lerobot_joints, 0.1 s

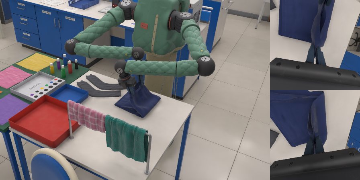R joints 71 21 -87 127 57 -84 103, 530 144 160, 20 27 -94, -3 96 27, 7. L joints 84 39 -95 111 88 -102 74, 661 145 161, -20 27 -94, 2 96 27, 6. Torso joints 730. Base. Camera 2046 899 1242, -73 -39 -56, -49 87 4
{"right_j1.pos": 70.7, "right_j2.pos": 21.5, "right_j3.pos": -87.1, "right_j4.pos": 126.5, "right_j5.pos": 57.4, "right_j6.pos": -84.2, "right_j7.pos": 103.0, "right_grip.pos": 7, "left_j1.pos": 83.5, "left_j2.pos": 38.6, "left_j3.pos": -94.9, "left_j4.pos": 111.0, "left_j5.pos": 88.4, "left_j6.pos": -101.9, "left_j7.pos": 73.7, "left_grip.pos": 6, "t1.pos": 729.5, "forward.pos": 0.0, "left.pos": 0.0, "turn_left.pos": 0.0}

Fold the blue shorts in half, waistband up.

{"right_j1.pos": 68.7, "right_j2.pos": 25.6, "right_j3.pos": -87.6, "right_j4.pos": 128.4, "right_j5.pos": 54.8, "right_j6.pos": -80.5, "right_j7.pos": 101.1, "right_grip.pos": 4, "left_j1.pos": 84.6, "left_j2.pos": 34.8, "left_j3.pos": -98.4, "left_j4.pos": 109.1, "left_j5.pos": 88.5, "left_j6.pos": -101.3, "left_j7.pos": 75.6, "left_grip.pos": 6, "t1.pos": 730.0, "forward.pos": 0.0, "left.pos": -0.2, "turn_left.pos": 0.0}
